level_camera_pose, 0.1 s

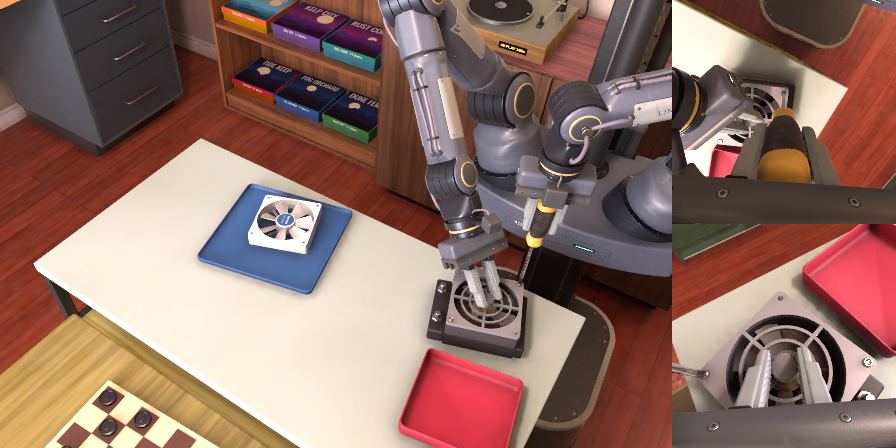R 270 881 681, 32 77 -56, -87 0 -50, 24. L 337 736 719, 0 100 0, 97 0 -23, 31. Base. Camera 963, 0 72 70, 100 0 0
R567720420532577444413500450024 L584684430500600500597500477031 B500500500

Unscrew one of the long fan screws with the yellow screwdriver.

R568721420532577445413500450010 L584685430500600500591500459016
